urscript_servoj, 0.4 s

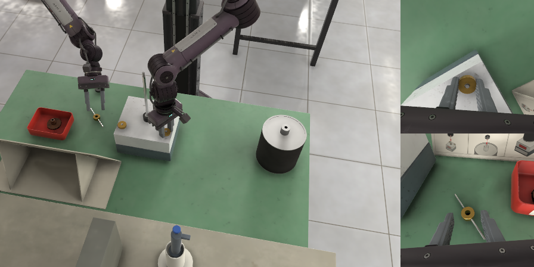R joints 48 62 -120 104 34 -27 -109, 427 -231 797, 73 23 -65, 29 -96 -1, 44. L joints 89 12 -118 67 -63 10 22, 551 79 895, -1 -1 -100, 81 -58 0, 27. Torso joints 815. Base. Camera 1376 309 2025, -59 -8 -80, -18 98 4
servoj([0.8304, 1.0793, -2.0976, 1.8095, 0.5937, -0.4658, -1.9092]) # right
rq_move(153) # right
servoj([1.5533, 0.2080, -2.0546, 1.1722, -1.1066, 0.1737, 0.3851]) # left
rq_move(193) # left
set_torso([0.815])
set_base([0.000, 0.000, 0.0000])

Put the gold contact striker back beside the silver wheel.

servoj([0.8292, 1.0766, -2.0978, 1.8059, 0.5950, -0.4657, -1.9088]) # right
servoj([1.6342, 0.1678, -2.2171, 1.2125, -0.9793, 0.2740, -0.3646]) # left
rq_move(218) # left
set_torso([0.816])
set_base([0.000, 0.000, 0.0001])
